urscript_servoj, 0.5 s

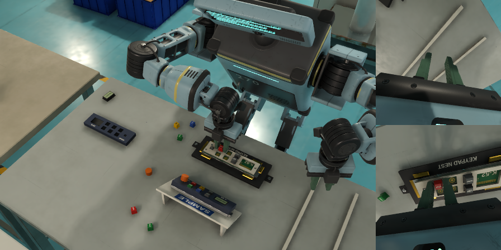R joints 136 13 -95 108 102 -85 93, 413 6 39, 0 -1 -100, -1 100 -1, 20. L joints 148 65 -96 112 -74 102 -103, 453 339 128, -1 0 -100, -49 87 0, 30. Torso joints 316. Base. Camera 1125 365 1042, -55 -38 -75, -54 84 -3
servoj([2.3783, 0.2328, -1.6582, 1.8833, 1.7747, -1.4777, 1.6208]) # right
rq_move(208) # right
servoj([2.5778, 1.1357, -1.6670, 1.9517, -1.2858, 1.7814, -1.7911]) # left
rq_move(185) # left
set_torso([0.316])
set_base([0.000, 0.000, 0.0000])

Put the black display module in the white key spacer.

servoj([2.4116, 0.2641, -1.6114, 1.8913, 1.8208, -1.5242, 1.5705]) # right
servoj([2.5781, 1.1344, -1.6670, 1.9519, -1.2855, 1.7815, -1.7898]) # left
